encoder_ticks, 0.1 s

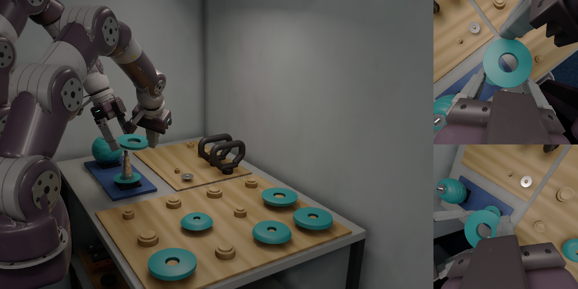R joints -41 36 8 84 26 28 -19, 455 214 173, 19 44 -88, 65 -73 -22, 0. L joints 30 4 25 115 41 38 -111, 387 275 168, 27 -31 -91, -74 -67 1, 82. Torso joints 687. Base. Camera 11 -875 579, 49 81 -33, 86 -51 1
1583,2460,2139,2999,2344,2371,1837,0,2390,2091,2337,3352,2509,2485,789,82,687,0,0,2048

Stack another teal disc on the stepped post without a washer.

1539,2527,2117,2919,2333,2395,1880,0,2459,2124,2343,3317,2498,2494,756,79,688,0,0,2048
